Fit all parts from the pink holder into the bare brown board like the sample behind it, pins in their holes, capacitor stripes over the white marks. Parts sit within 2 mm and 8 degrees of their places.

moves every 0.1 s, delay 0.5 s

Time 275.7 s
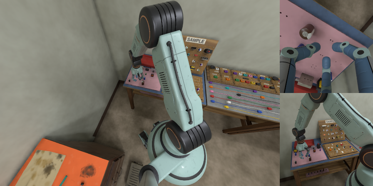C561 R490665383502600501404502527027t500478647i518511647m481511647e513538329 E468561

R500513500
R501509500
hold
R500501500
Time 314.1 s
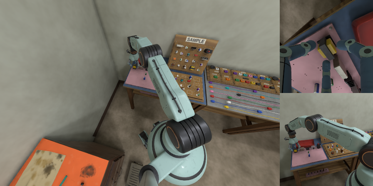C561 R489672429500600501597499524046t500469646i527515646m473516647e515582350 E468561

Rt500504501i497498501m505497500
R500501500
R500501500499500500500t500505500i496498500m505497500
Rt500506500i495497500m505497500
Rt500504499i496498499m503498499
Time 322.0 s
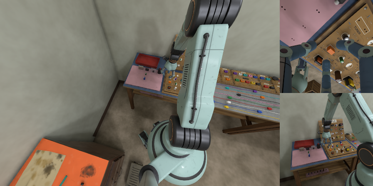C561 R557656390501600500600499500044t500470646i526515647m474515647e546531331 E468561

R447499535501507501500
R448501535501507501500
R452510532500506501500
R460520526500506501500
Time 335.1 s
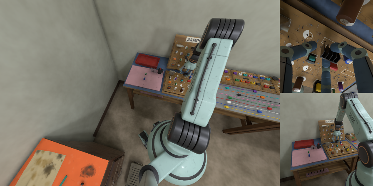C561 R608667397500600500596500473027t500471647i516508647m484508647e574549340 E468561

R500506500
R499506500
R499506500
R500504500
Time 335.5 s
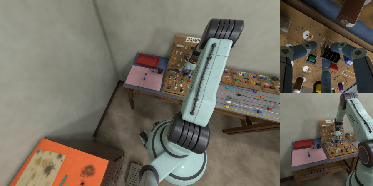C561 R608669397500600500596500472027t500471647i516508647m484508647e575550340 E468561

hold
R500501500
hold
Ri499501500m501500500
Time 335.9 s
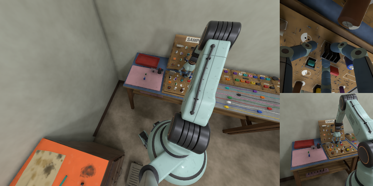C561 R608672397500600500596500472027t500471647i516508647m484508647e575552341 E468561

Ri499500500
R500500500t500499500i501501500m499501500
Rt500497500i502501500m498502500
R500498500t500501500
R500492500t500504500
R500486500t500504500i501501500m499501500
R500479500i504503500m496503500
R497474500t500501500m496503499
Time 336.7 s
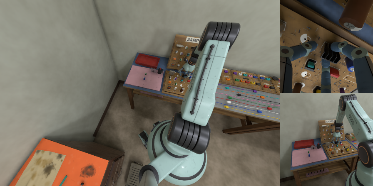C561 R608672397500600500596500472030t500470647i518509647m482509647e575552341 E468561

R482478498i503503499
R463485497
R448492497
R440497497
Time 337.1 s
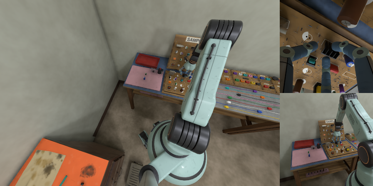C561 R608666397500600500596500472031t500473647i520510647m480511647e574548339 E468561

R438500496500500500500
R436501496
R436501496
R437500496
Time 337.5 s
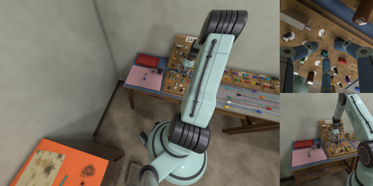C561 R593659396501600501596500472036t500474647i523513646m477513646e565540336 E468561

R437500496
R437501495
R437500496
R438501496500499501500
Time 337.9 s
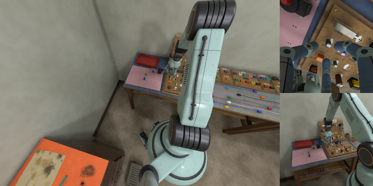C561 R565660395501600501596499472036t500474647i523513646m477513646e550535335 E468561

R442507496
R450513497
R465521498
R482527499
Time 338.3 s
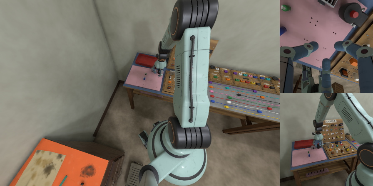C561 R537660393501600501596499472036t500474647i523513646m477513646e537534333 E468561

R493526500
R499520500
R500514500
R500509500
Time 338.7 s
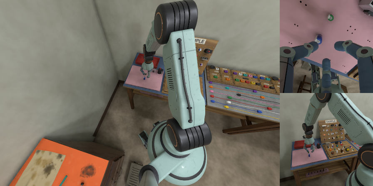C561 R515665392501600501596500473036t500474647i523513646m477513646e526538334 E468561

R501505500
hold
R500500500
hold
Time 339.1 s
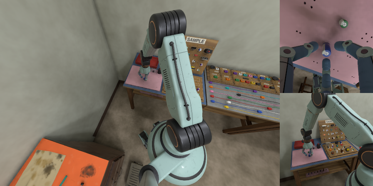C561 R513675392500600501596500473036t500474647i523513646m477513646e524544338 E468561

Rt500507500i495498500m505497500
R500499499t500512500i490495500m510494500
Rt500508500i490494500m510494500
Rt500506500i496497500m505497500
R500500500500500499500t500502499
Rt500506498i495497497m505497497
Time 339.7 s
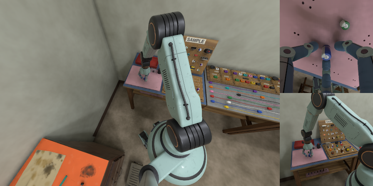C561 R513676392500600501596500473036t500474647i523513646m477513646e524545339 E468561

Rt500509496i489494494m511494494
Rt500510495i487492492m513493492
Rt500510495i487493493
hold
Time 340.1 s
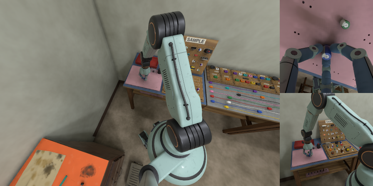C561 R513676392500600501596500473016t500484647i515508647m486508647e524545339 E468561

hold
hold
hold
R500495500
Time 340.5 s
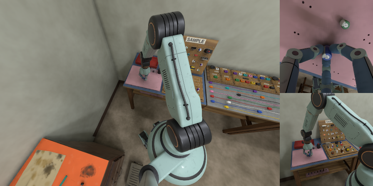C561 R513676392501600501596500473013t500486646i513508645m488507646e524545339 E468561

R502488500
R510476498
R520468495
R538474491
R554487487
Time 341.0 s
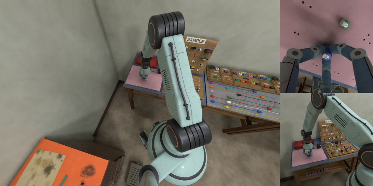C561 R513675392501600501596500473012t500486646i513508645m488507645e524544338 E468561

R561495486
R562498486
R562499485500499500500
R561500485
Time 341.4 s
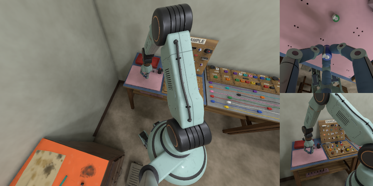C561 R520665390501600501596500473012t500486646i513508645m488507645e530535333 E468561

R561500485
R562499486
R562499486
R560500486
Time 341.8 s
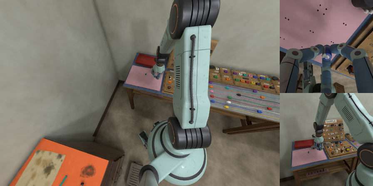C561 R547662384500600501596500473012t500486646i513508645m488507645e543530330 E468561

R554503487m511495494
R544506489
R530511493
R517515496
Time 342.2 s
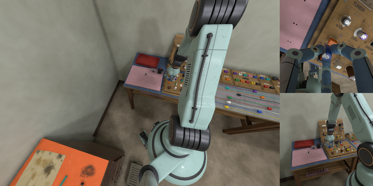C561 R574662377500600501596500474012t500486646i513508646m488507645e557529328 E468561

R507511499
R502506500
R500503500500500499500
hold
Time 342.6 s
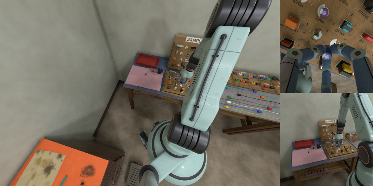C561 R597664371500600501596500473012t500486646i513508646m488507645e568532328 E468561

hold
hold
R499504500501498501500
R499508499502496501500
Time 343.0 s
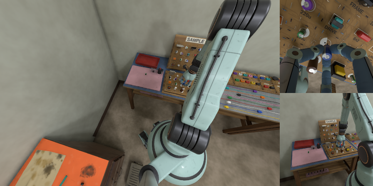C561 R600668371501600501596500473012t500486646i513508646m488507645e570534330 E468561

R500508499
R500507500
R499506501
R499506500
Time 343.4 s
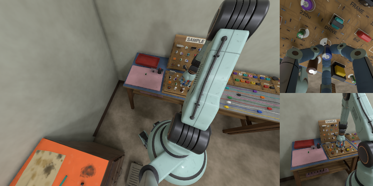C561 R599668371501600501597499474012t500486646i513508646m488507645e570535330 E468561

R500504500
hold
R500501500
hold
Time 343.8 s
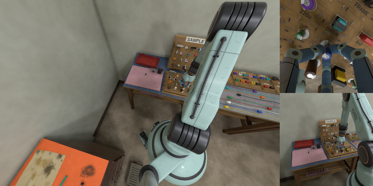C561 R599672371500600503597500477012t500486646i513508646m488507645e571537332 E468561

Rt500507496i491494495m508497496
Rt500503499i497498499m503499499
R500500500t500499500i501501500m499500500
R500499500t500497500i503502500m497501500
R500498500t500496500i504502500m496502500
R500493500
R498487500500499500500t500496500i501500500
R487481505500498500500t500497500i501500500m498501500
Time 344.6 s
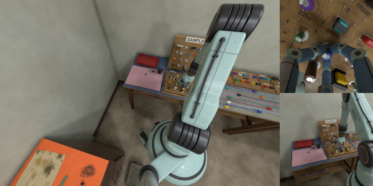C561 R599673371500600503597500477014t500486646i514509646m488508645e571537332 E468561

R473479512500496500500m498501501
R458486518500494500500i501500501
R448494522499492500500
R445498524499491500500t500499500
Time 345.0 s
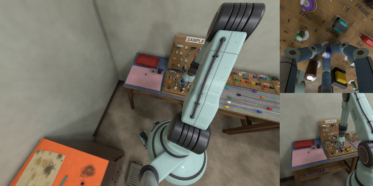C561 R599671371500600503597500477022t500482646i517511646m484509645e570535330 E468561

R444499525500491501500
R443500524500491501500
R443500524500491500500
R444500524500491500500
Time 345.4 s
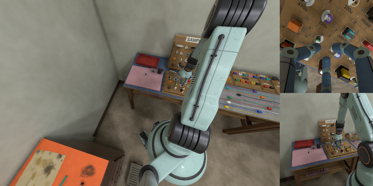C561 R585664377500600503599500484025t500479646i518511646m482511646e559531330 E468561

R444499524500491501500
R445499524500491501500
R446500524500491501500
R449506522500491500500
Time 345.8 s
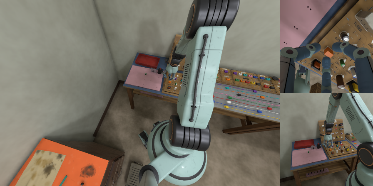C561 R560664387500600502600500498026t500479646i518511647m482511646e546534334 E468561

R454512520500492500500
R468519513500493501500
R484524507500495501500
R495522503
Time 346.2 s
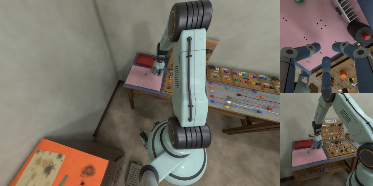C561 R535663398500600501599500512026t500479646i518511647m482511646e535540337 E468561

R499518501501499500500
R500512500
R500507500
hold
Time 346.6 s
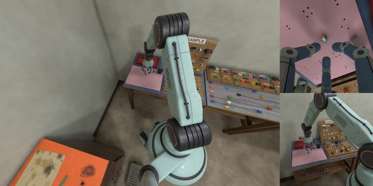C561 R518669405500600500597500523026t500479646i518511647m482511646e528550342 E468561

R500501500
hold
hold
Rt500510500i495497499m508495500
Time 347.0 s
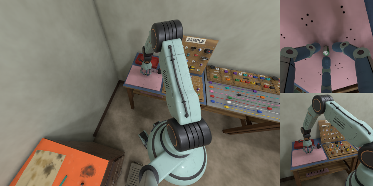C561 R517676406500600501597499525026t500479646i518511647m482511646e527553344 E468561

R500501500
Rt500504500i495497500m504497500
R500500500499500500500t500503500i496498500m503498500
Ri496498500m502499500
Rt500502499i498498498m504498498
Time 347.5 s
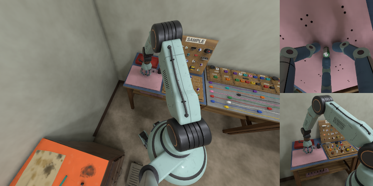C561 R517677406500600501597500525026t500479646i518511647m482510646e527553345 E468561

Rt500505497i494496496m508496495
Rt500508496i490494494m512493493
Rt500509496i489494494m511494494
Rt500508496
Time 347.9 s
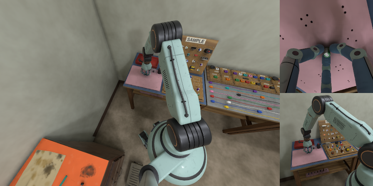C561 R517677406500600500597500525011t500487647i513508647m488506647e527554345 E468561

hold
R500499500
R500494500
R502488500
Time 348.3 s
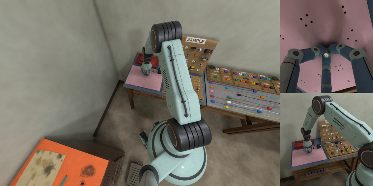C561 R517677406500600500597500525008t500488646i512506646m490505646e527554345 E468561

R509476499
R519467499
R536471497
R552481496
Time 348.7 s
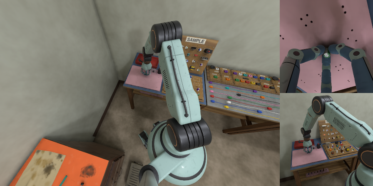C561 R517677406500600500597500525008t500489646i512507646m490506646e527553344 E468561

R560488496
R561492495
R561494495
R561494495
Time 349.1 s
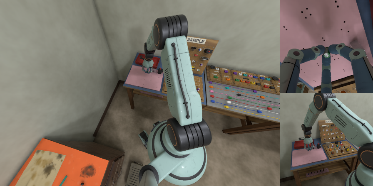C561 R524665406500600501597500525008t500489646i512507646m490506646e532544340 E468561

R562493496
R562494496
R562496495
R558499495
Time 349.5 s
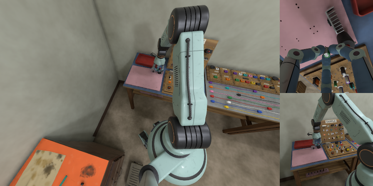C561 R550660403500600500597500525008t500489646i512507646m490506646e545540338 E468561

R547511496
R533523497
R518525499
R508522500
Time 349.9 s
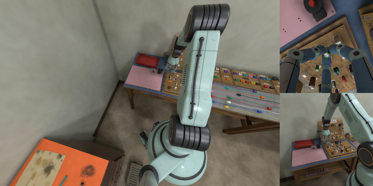C561 R578658401500600500597500525008t500489646i512507646m490506646e559540337 E468561

R502514500
R500508500
hold
hold
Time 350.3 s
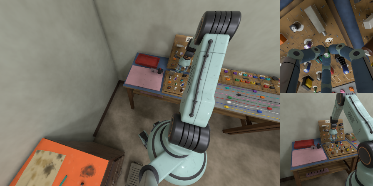C561 R596664399500600500597500525008t500489646i512507646m490506646e568546340 E468561

hold
R499505499501499501500
R499509499502500502500
R499509499
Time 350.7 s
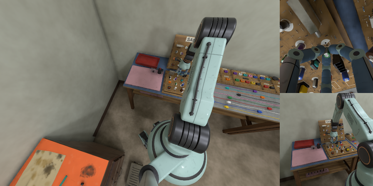C561 R597669399500600500597500525008t500489646i512507646m490506646e569549341 E468561

R499507500
R500506500
R500506500
R500504500
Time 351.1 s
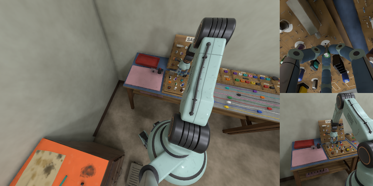C561 R597671399500600501597500526008t500489646i512507646m490506646e569550342 E468561

hold
hold
Rt500504498i495497497m505497497
R500500500t500499500i499500500m501500500
